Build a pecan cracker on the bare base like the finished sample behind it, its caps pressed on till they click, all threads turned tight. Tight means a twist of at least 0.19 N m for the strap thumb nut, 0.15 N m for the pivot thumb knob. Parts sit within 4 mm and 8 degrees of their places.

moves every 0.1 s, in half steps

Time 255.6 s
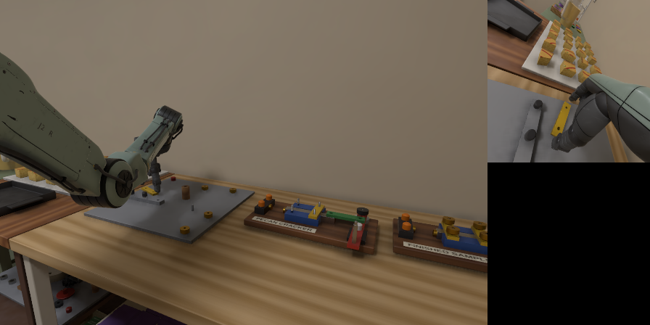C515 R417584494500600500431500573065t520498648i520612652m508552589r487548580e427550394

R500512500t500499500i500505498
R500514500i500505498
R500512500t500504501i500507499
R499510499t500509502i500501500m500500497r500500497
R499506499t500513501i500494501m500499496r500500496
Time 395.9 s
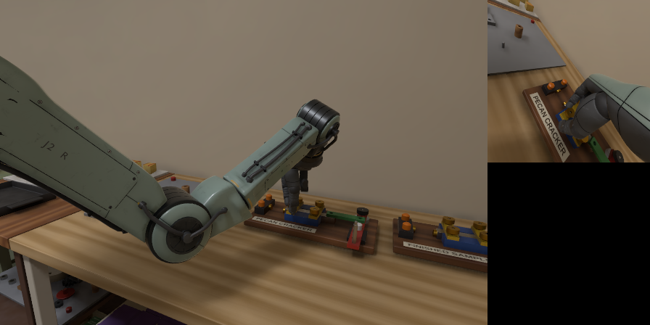C515 R532576430500600500495500600018t520532649i521585651m508553590r487548580e473555358

R538502533
R482498537
R443498520
R433498487
R462500467
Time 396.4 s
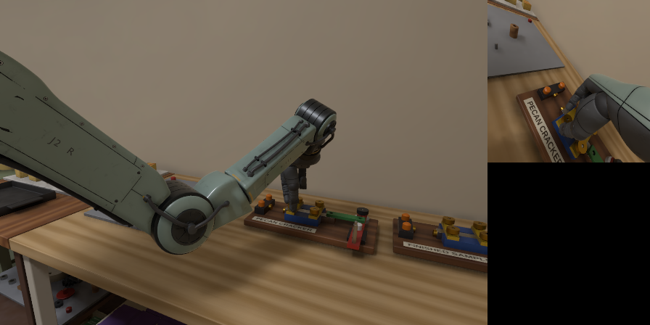C515 R529576434500600500495500600018t518529649i521580650m508553590r487548580e471555360

R517502461
R556502481
R566500515
R538502533
R480500539
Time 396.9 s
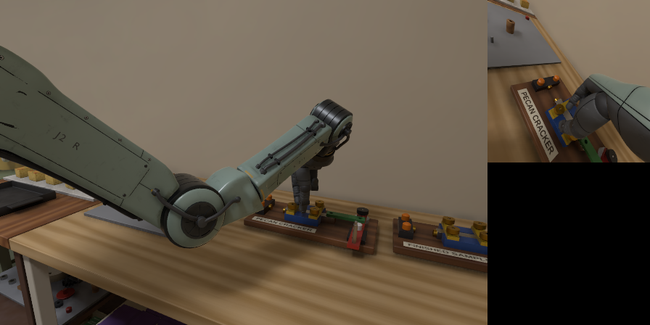C515 R538577434499600500495500600016t520532649i521581650m508553590r487548580e476550361

R443498520
R433498487
R459500467
R516502463
R556500481
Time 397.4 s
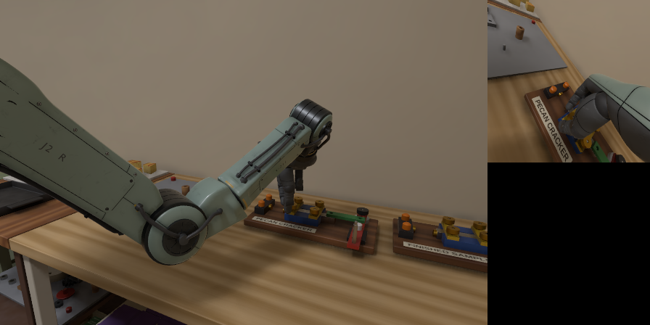C515 R529577430501600500495500600015t520532649i521580650m508553590r487548580e471556358

R567500513
R538502533
R480500539
R443498520
R433498487
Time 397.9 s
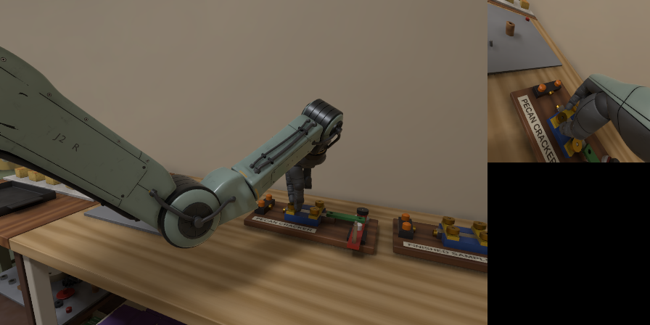C515 R533577436500600500496500600020t515527649i521580650m508553590r487548580e473552361

R459500467
R517502461
R556502481
R566500515
R538502533
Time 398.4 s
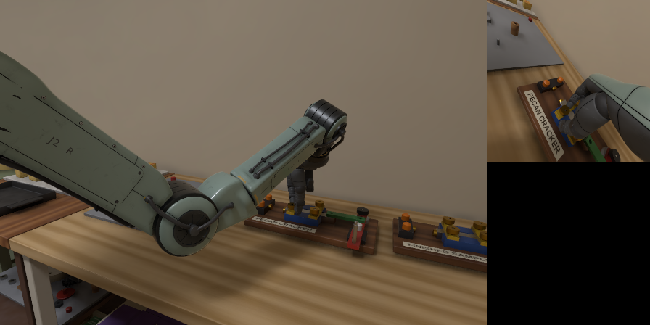C515 R536577432500600500495500600016t520532649i521582650m508553590r487548580e475552359

R482500537
R441498519
R432498488
R461500469
R517500461
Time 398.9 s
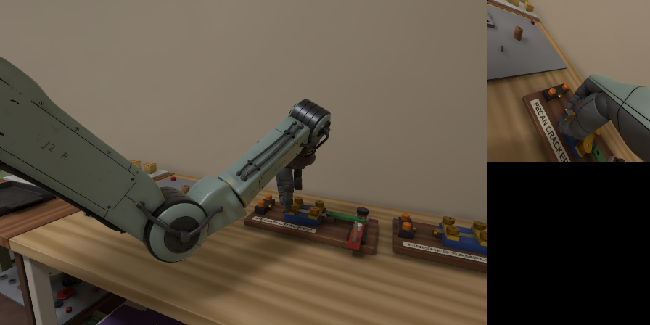C515 R527577433501600500495500600016t519532649i521580650m508553590r487548580e470557359

R556500481
R566502515
R538502533
R482500537
R441498519
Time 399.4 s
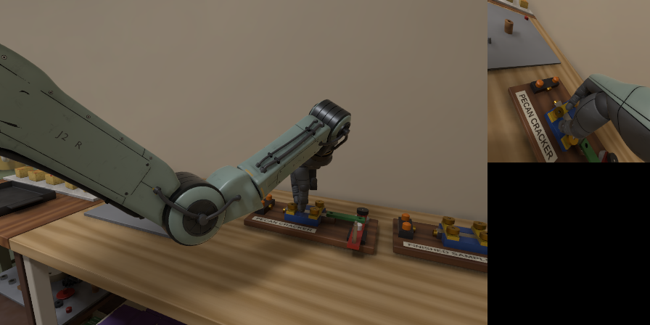C515 R536577435499600500495500600015t520532649i521579650m508553590r487548580e475551362

R432498488
R461500469
R517502461
R554502480
R566500515
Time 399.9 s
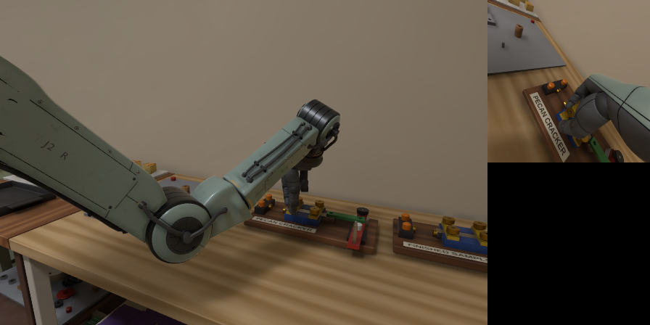C515 R532576430500600500495500600018t520532649i521585651m508553590r487548580e473555358

R538502533
R482500537
R448498520
R447498489
R464500477
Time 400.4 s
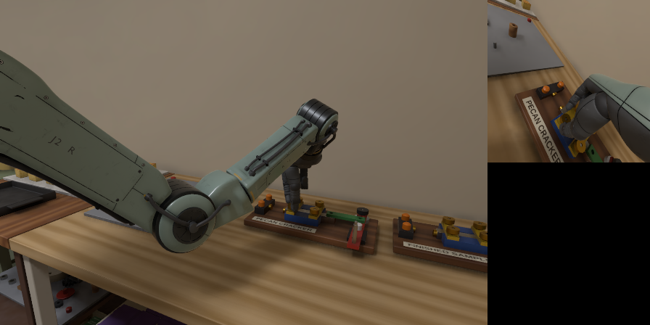C515 R530577434500600500495500600018t518529649i521580650m508553590r487548580e472554360

R485502486t503504499
Rt500501500
hold
hold
R516498482
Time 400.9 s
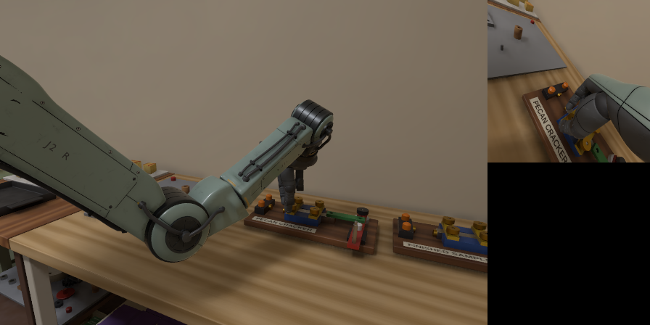C515 R528577433500600500495500600015t520532649i521580650m508553590r487548580e470556359

R534498472
R551500495
R553502525
R511500538i500494499
R459500535i500499500
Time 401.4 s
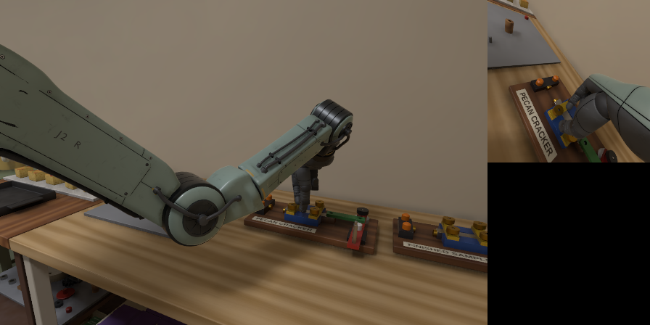C515 R537577434499600500495500600015t519532649i521579650m508553590r487548580e476550361

R434498504
R440500474
R487502464t506506499
R541502467t502501500
R565500498t500500499
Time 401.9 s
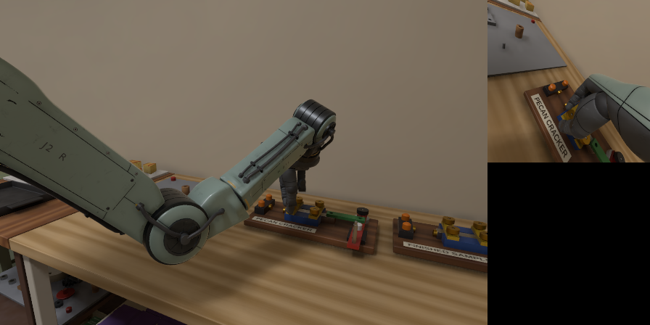C515 R531577430500600500495500600017t520533649i521583651m508553590r487548580e472556358

R559500525t499499500i499497499
R510500536i499495499
R457498534
R435498505i500501500
R442500474t503503500
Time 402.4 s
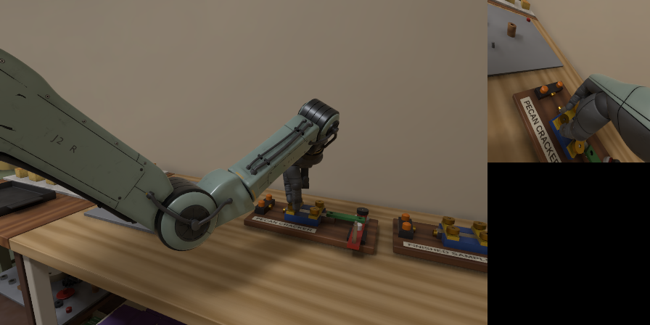C515 R531577435500600500496500600021t516527649i520580650m508553590r487548580e472554361

R489502462t505507499
R540502466t502502499
R564500496t500501500
R560500526
R511500538i500494499
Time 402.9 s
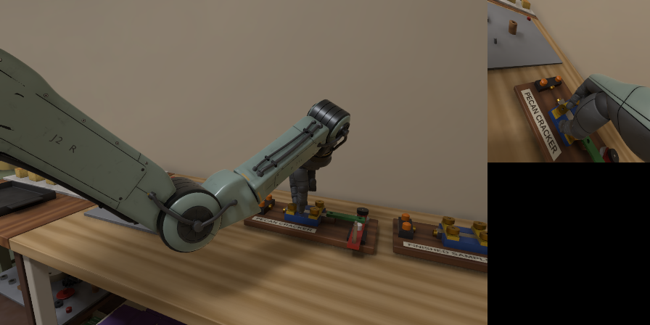C515 R538577433499600500495500600016t520532649i520581650m508553590r487548580e476551360

R457500534i500499500
R434500504
R440500474
R487500464t506506499
R541500467t502502500
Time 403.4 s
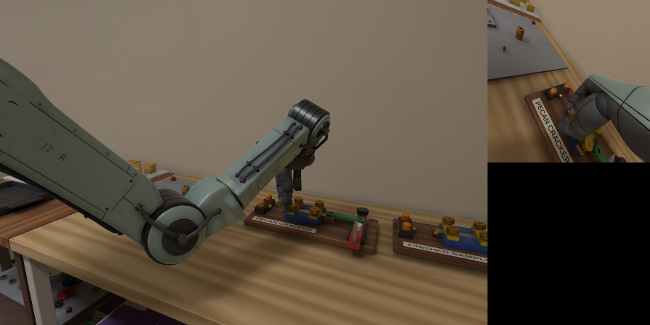C515 R528577431501600500495500600015t519532649i521580650m508553590r487548580e470557358

R565502498t501500500
R559502525t499499500
R511500535i499495499
R459498533
R435498505i500501500
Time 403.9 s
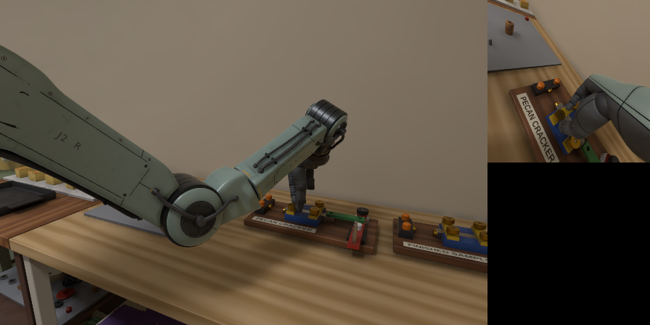C515 R534577436500600500495500600018t516529649i520579650m508553590r487548580e474551362

R440500474t504503500
R487500464t505506499
R541502467
R564502496
R560502526t500499501
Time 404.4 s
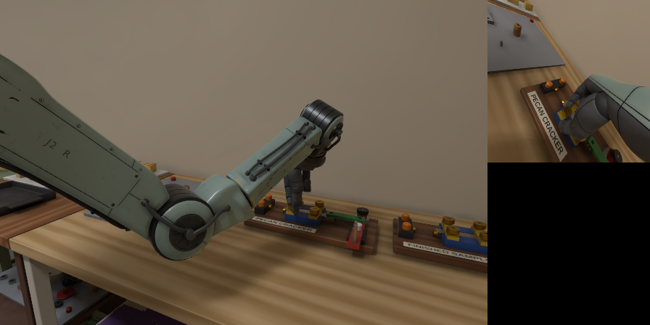C515 R534577431500600500495500600017t520533648i521585650m508553590r487548580e474553359

R511500538i499494500
R459498533i500499500
R434498504
R440500474t504503499
R487500464t505507499
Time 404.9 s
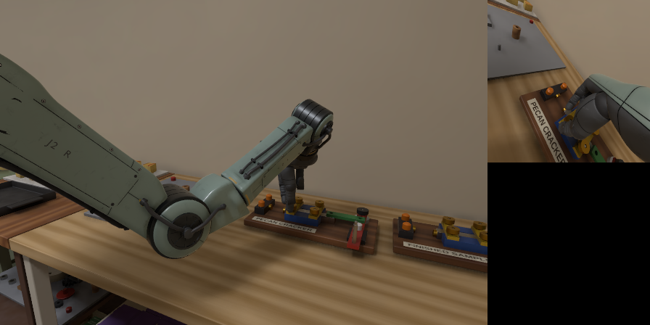C515 R527577434500600500495500600017t519530649i521580650m508553590r487548580e470556359

R540502466t501502499
R564502496
R560500526
R511500538i499494499
R459498533i499498500
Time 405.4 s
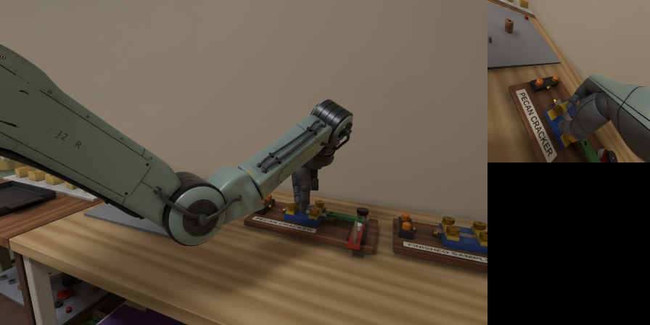C515 R537577435499600500495500600014t520532648i521579650m508553590r487548580e476550361

R434498504i499502500
R440500474t504503500i500501500
R487502464t505506500
R540502469t501502500
R564502496
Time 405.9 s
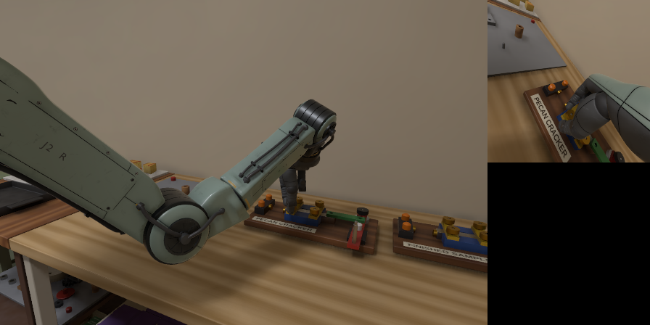C515 R529577431501600500495500600015t520533648i521580650m508553590r487548580e472556358

R562500525t500499500
R513500536
R459500533
R444498505
R457500479
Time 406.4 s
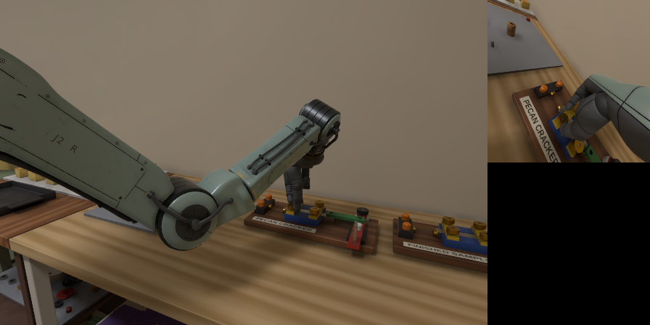C515 R533577436500600500495500600020t514527649i521580650m508553590r487548580e473553361

R489502482t505506500
R521502492t501502500
R523500499
hold
hold
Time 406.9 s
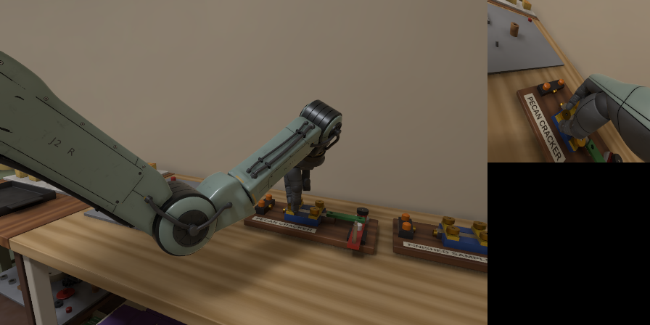C515 R533577433500600500495500600015t520532649i521580650m508553590r487548580e473554360

hold
R500494500t499498500i499503500
R501486501t499496500i499505500
R500476500t500496500
R494474500i500502500
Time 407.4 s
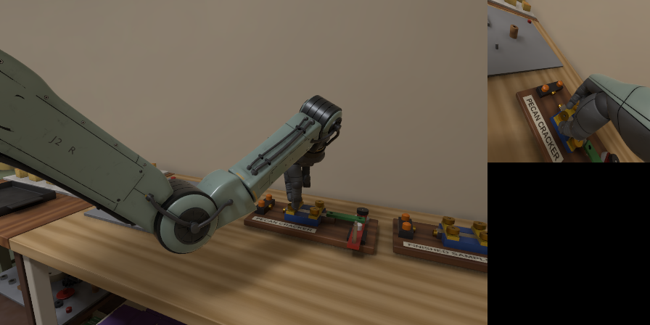C515 R532574433500600500495500600020t519529649i520584650m508553590r487548580e474553360

R483480509500502500500
R465490520
R442496533500504500500
R420500545500508500500
R410500550500508500500
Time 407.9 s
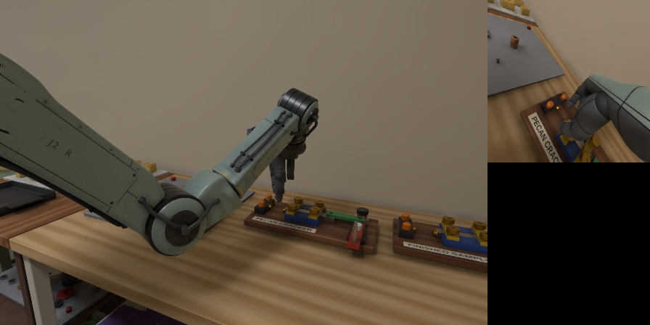C515 R520571440500600500499500600021t520528649i520584650m508553590r487548580e467556363

R406500551500508500500
R406500551500510500500
R406500551500510500500
R404500553500508500500
R406500554500508500500
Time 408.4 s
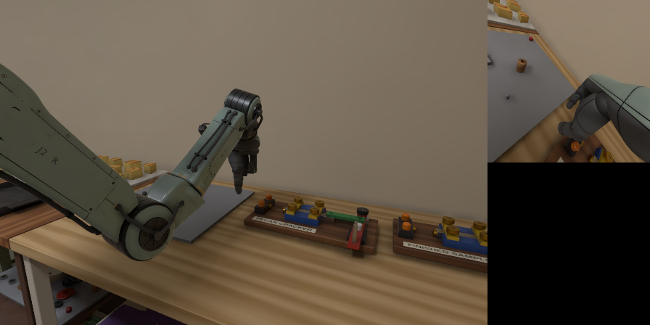C515 R494571455501600500508500600021t520528649i520584650m508553590r487548580e452562369

R406500551500508503500
R406498551501508501500
R407500553500508500500
R406500551500508500500
R408500551501508501500
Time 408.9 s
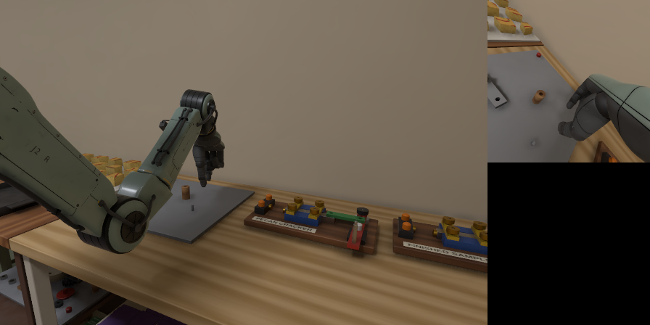C515 R471571468500600499516500599021t520528649i520584650m508553590r487548580e438563376

R415500547501508501500
R435502535500506500500
R457506523500504500500
R481512512
R494516503
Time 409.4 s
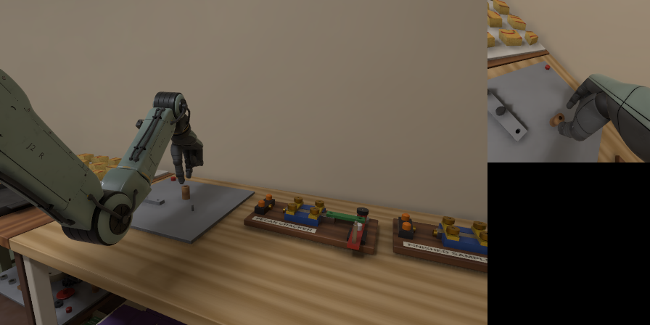C515 R453572478500600499521501598021t520528649i520584650m508553590r487548580e430563379

R500516500
R500512500
hold
hold
hold
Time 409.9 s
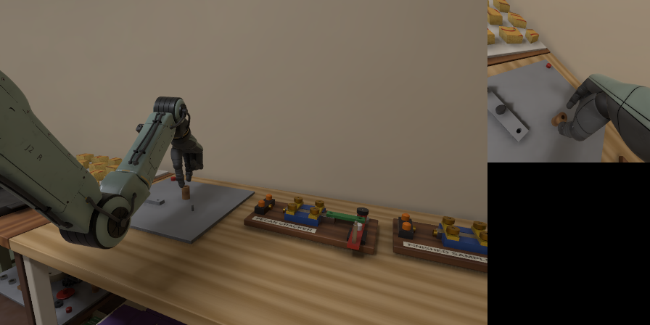C515 R452575478500600500521500598021t520528649i520584650m508553590r487548580e430563378

R501506499
R500514500
R500520500
R500520500
R500520500
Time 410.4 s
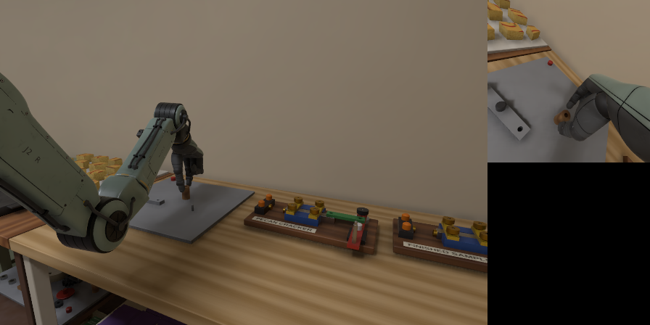C515 R452579478500600500521500598021t520528649i520584650m508553590r487548580e430565377

R500518500
R500512500
R500508500
hold
hold
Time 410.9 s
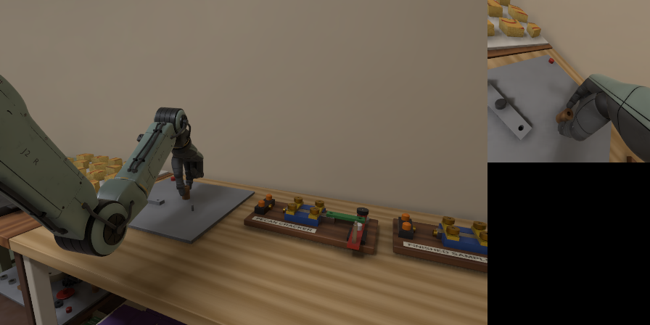C515 R452582478500600500521500598021t520528649i520584650m508553590r487548580e429565376

hold
Rt500504500i500497500
Rt500505500i500496500
Rt500505500i500496500
Rt499505500i500496500
Ri500496500
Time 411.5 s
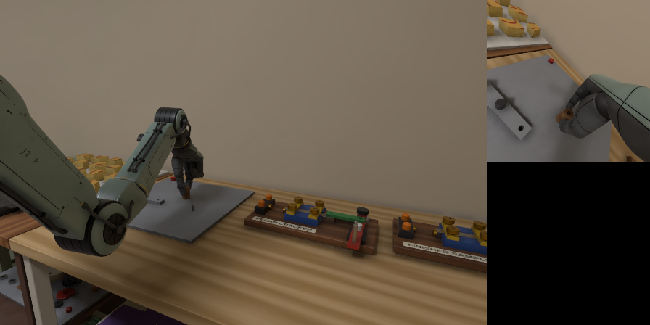C515 R452582478500600500521500598012t519535649i520579650m508553590r487548580e429565375

Rt500504500i501496500
Rt500504500i500495500
Rt501503499i501496499m500500499
Rt501508498i501492498m500500496r500500497
Rt502512496i502489496r500500496
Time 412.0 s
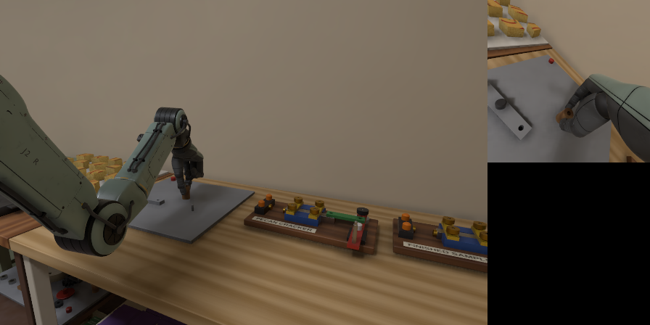C515 R452582478500600500521500598009t519537649i521576650m508553587r487549578e429565376

Rm500500496
Rt501513497i501488497m500500496r500500497
Rm500500496r500500497
Rm500500496r500500497
Rt502512497m500500496r500501497
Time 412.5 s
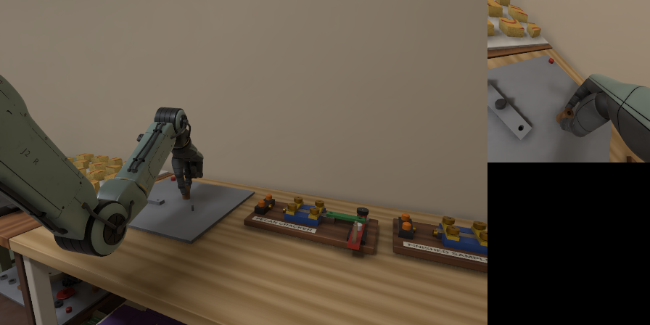C515 R452582478500600500521500598008t518537649i521576650m508553581r487549573e429565375

R501494499m500500496r500501497
R503480497
R514460488m500501497r500501497
R530442476500498500500
R547432464500496500500
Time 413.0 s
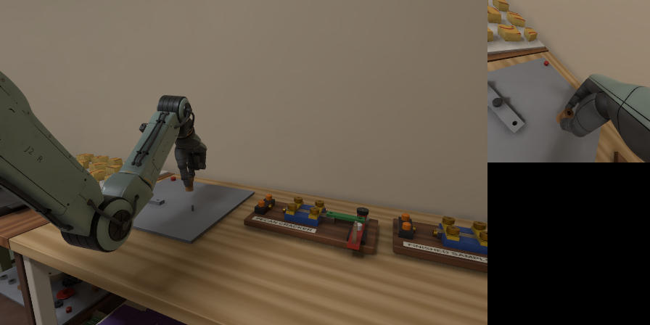C515 R457572475500600500520500598009t518537649i521576650m508554576r487550568e432564377

R559430454500494500500t503512497m500500499r499502499
R568438448
R574446444500496500500
R579462439497494500500
R583480435497494500500
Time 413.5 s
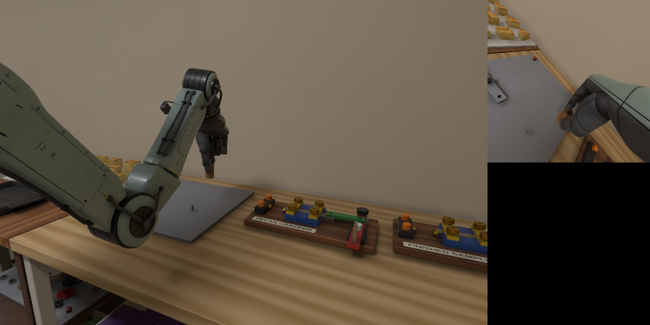C515 R477558459500600500516500599009t519537649i521576650m508554576r486552568e444561376

R584494433499494501500
R584498433499494501500
R584498436500494500500
R584500436499494499500
R584500433499494499500
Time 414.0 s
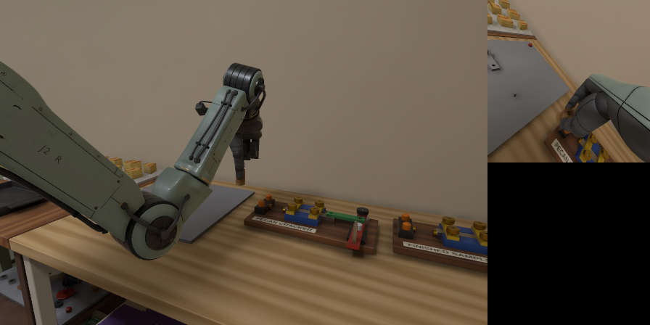C515 R500558441500600500510500600009t519537649i521576650m508554576r486552568e457560367

R584500433500494500500
R583500435500494500500
R583500435
R583500435497496500500
R584500436497494500500
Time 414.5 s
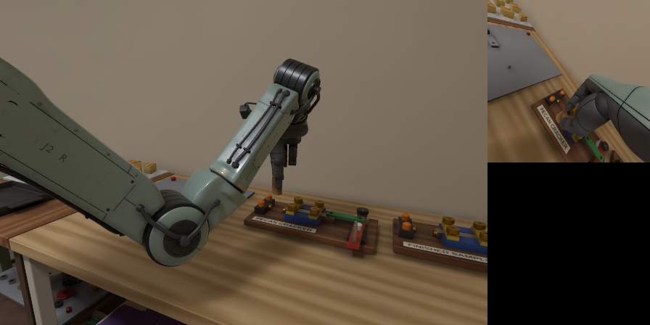C515 R523558422500600500504500600009t519537649i521576650m508554576r486552568e470557358

R584500436499494499500
R584500433500494500500
R583500435500494500500
R583500435
R581498436500496497500
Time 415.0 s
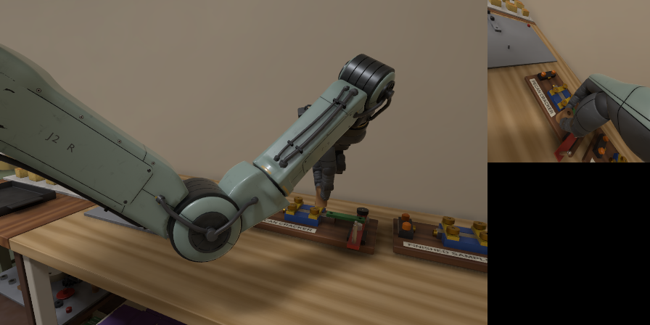C515 R546558404500600500499500600009t519537649i521576650m508554576r486552568e484549349

R579498439500494497500
R565500448
R545502463500498500500
R525504479499498499500
R510508493
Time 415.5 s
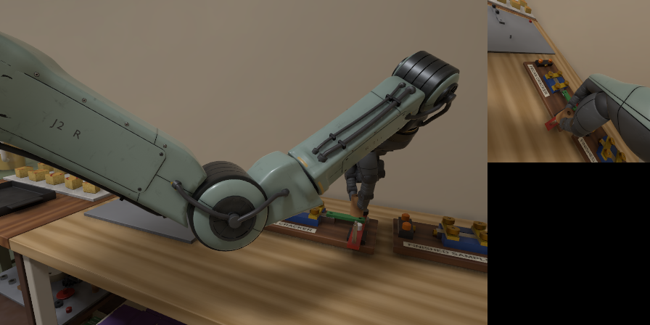C515 R559558393500600500495500600009t519537649i521576650m508554576r486552568e492541343

R501510499
R500508500
R500506500
hold
hold
hold
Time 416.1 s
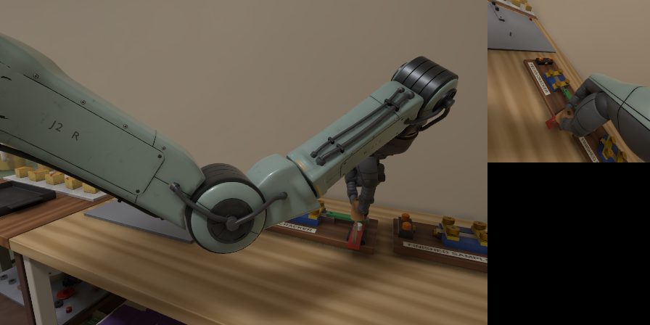C515 R559560393500600500496500600009t519537649i521576650m508554576r486552568e492542342

hold
R500504500
R501508501
R500510503501500501500
R499510501
R500508500
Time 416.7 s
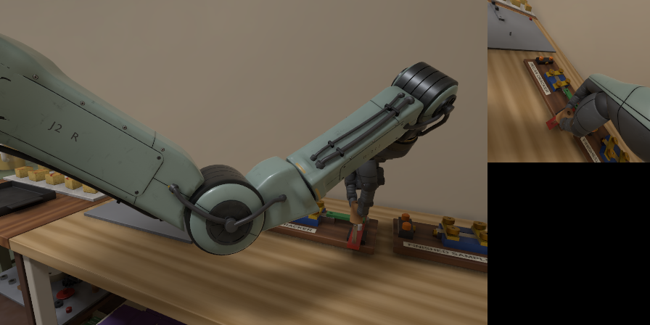C515 R559562393500600500496500600009t519537649i521576650m508554576r486552568e491542342

R501506499
R500502500
hold
hold
hold
R500510500
